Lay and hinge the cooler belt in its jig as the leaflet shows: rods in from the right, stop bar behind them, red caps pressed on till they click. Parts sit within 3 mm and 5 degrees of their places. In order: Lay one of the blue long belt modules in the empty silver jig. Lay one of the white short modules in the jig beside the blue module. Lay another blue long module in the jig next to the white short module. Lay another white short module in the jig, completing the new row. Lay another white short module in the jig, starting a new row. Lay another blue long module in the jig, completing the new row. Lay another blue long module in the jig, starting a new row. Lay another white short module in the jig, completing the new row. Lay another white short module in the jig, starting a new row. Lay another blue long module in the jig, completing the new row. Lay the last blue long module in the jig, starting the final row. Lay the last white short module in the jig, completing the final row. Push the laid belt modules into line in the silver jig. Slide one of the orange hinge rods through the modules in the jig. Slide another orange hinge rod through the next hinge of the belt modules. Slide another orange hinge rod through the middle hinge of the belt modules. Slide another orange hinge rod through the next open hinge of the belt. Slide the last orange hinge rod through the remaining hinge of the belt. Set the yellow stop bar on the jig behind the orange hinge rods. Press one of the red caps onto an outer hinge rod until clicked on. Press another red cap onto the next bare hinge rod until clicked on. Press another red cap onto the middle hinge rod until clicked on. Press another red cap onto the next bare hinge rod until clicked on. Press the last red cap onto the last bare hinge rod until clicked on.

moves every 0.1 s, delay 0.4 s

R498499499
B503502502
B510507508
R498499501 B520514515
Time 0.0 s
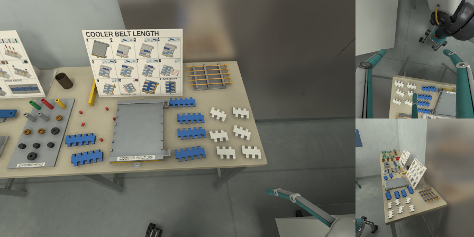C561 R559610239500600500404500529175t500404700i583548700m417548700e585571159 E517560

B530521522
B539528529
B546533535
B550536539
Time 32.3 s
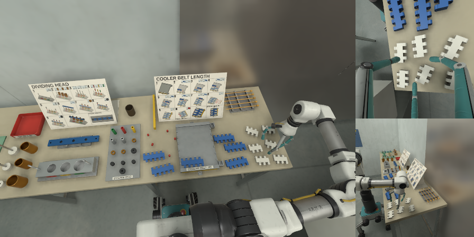C560 R634735338488597480550524583096t500446699i547527700m453527700e641654264 E494560

hold
hold
hold
hold
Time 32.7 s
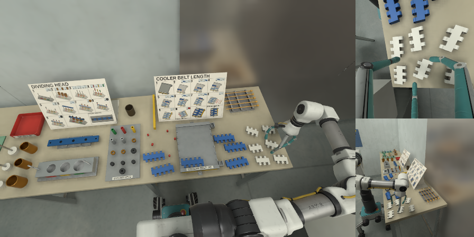C560 R636736339488597481551523583096t500446699i547527700m453527700e640653264 E494560

hold
R498498497
hold
hold
R499497497
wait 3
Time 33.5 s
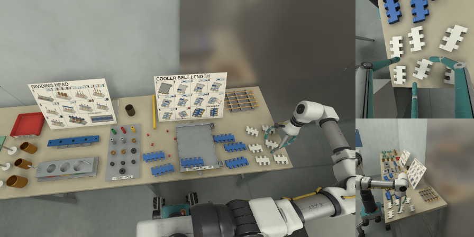C560 R636736339488597481551523583096t500446699i547527700m453527700e640653264 E494560

R499504498
R499510497
R500517497
R500519497
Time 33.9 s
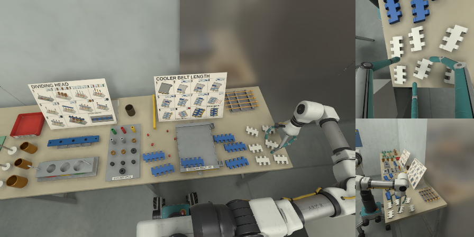C560 R636736339488597481551523583096t500446699i547527700m453527700e641654264 E494560

R500517497
R499513497
R499507498
hold
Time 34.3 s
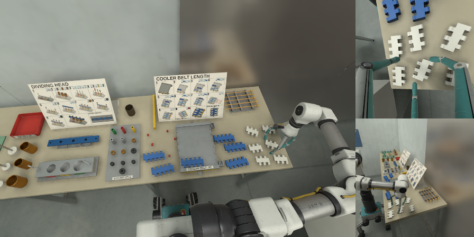C560 R637741339488597480551523583096t500446699i547527700m453527700e640653265 E494560

hold
Rt500503500i498499500m502499500
Rt500505500i496498500m504498500
Rt500505500i496498500
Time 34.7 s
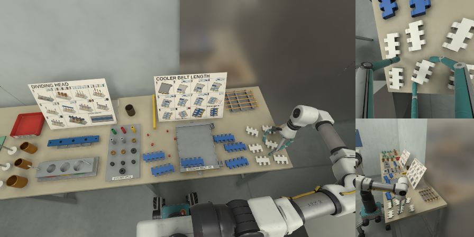C560 R637744339488597480551523583096t500446699i547527700m453527700e640651266 E494560

Rt500504500i496498500m504498500
Ri497498500
Rt500506499i491495499m509495499
Rt500506499i491495499m509495499
Rt500507499i489495499m511495499
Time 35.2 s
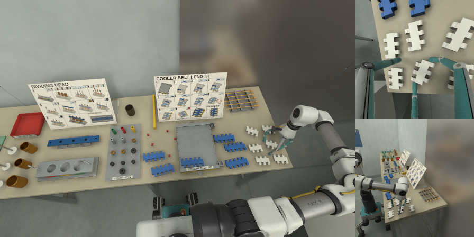C560 R637745339488597481551523583087t500452700i544525700m456525700e640651265 E494560

Rt500496501i498501500m502501500
Rt500495501i497502500m503502500
hold
Ri496501500m504502500
hold
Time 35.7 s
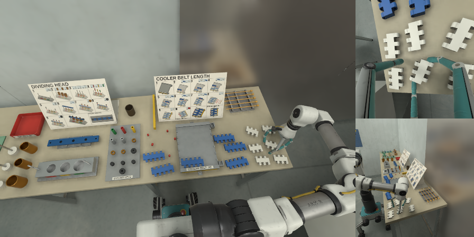C560 R637745339488597481551523583079t500459698i543522699m457522699e640652265 E494560

Ri495500500m505500500
hold
R498497497i494499500m506499500
R498493497m506499499
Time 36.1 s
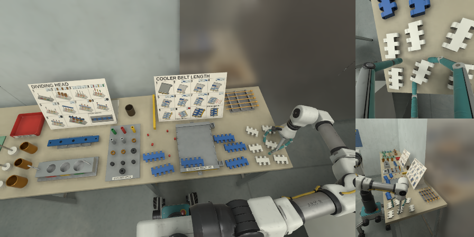C560 R637745339488597481551523583085t500453699i543525700m457525700e640652265 E494560

R495489497i493498500
R489484496500499500500m507498499
R476483493500497500500i492498499
R462484490500495500500m508498500
R449487488500493500500i492498499e501516493
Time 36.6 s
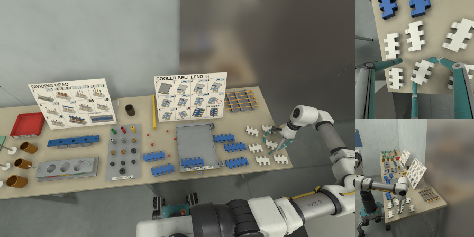C560 R636743339488597481551523583085t500453699i543525700m457525699e640652265 E494560

R440490486500492500500i492498499e500507497
R435491485500491500500m509498499
R433492484500491500500i491498499e499483505
R433492485500491500500i491498499m510498499
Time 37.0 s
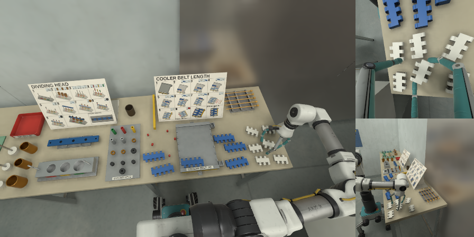C560 R626739337489597480547523585084t500453699i542524700m457524700e641659262 E494560

R433493485500492500500m510498499e495466518
R432493486500492501500i490497499
R432494486500492501500m511498499
R432494486500491502500
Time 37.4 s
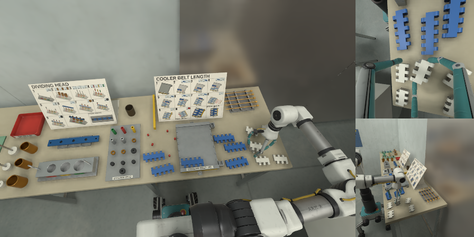C560 R605737332492598479538522590084t500453699i542524699m457524699e640653264 E494560

R432493486500491501500i489498499
R432493487501491502500m511498499
R432493487501492501500m512498499
R433494487500492502500i488498499
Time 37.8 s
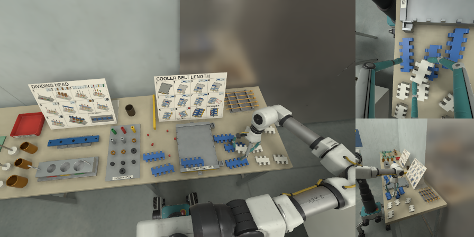C560 R583735328495597478529522593083t500453699i543523699m458524699e636638274 E494560

R434494487500492501500
R441497488500493502500m513498499
R451501490500494501500i487498499
R466504492500496501500
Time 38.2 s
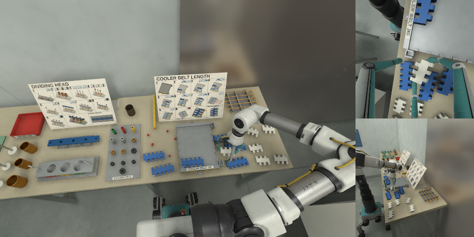C560 R562733323497598478519522596083t500453699i543524699m458524699e627625288 E494560

R480505496
R491504498i486498499m514497499
R497503498
hold
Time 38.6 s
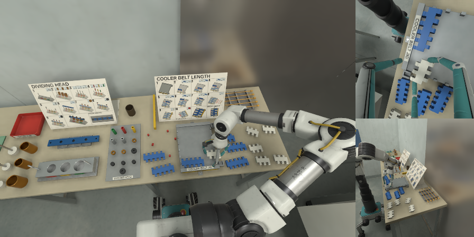C560 R545733320498597477512523597083t500453699i542524699m458524699e615618301 E494560

hold
Ri485498499m514498499
hold
Rm515498499
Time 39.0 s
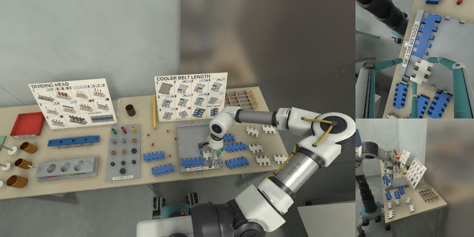C561 R543735319497597477511523597083t500453699i543524699m458523700e614618303 E494560

Ri484497499
hold
hold
R499499500i484497499m516497498
R499499501
Ri483497498
Rm517497498
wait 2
